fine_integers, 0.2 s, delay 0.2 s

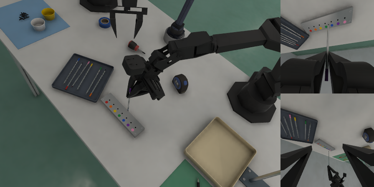R 307 -72 170, 41 40 -82, -70 71 -1, 66. L 497 111 164, 52 -26 -81, 44 90 0, 3. Camera 785 295 713, -48 -25 -84, -63 77 14
30652,-7203,17001,-9750,23590,3009,6600,49722,11143,16406,5740,24657,-1827,337

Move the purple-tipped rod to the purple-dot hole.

30654,-7197,16999,-9766,23593,2999,6600,49916,14493,15334,7660,23378,-2690,0
